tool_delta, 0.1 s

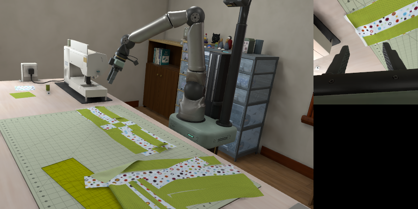R -220 327 1426, -36 93 -11, 28 0 -96, 60. Camera 497, 3 29 96, 100 -10 0

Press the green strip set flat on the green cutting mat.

R500501499500500500500
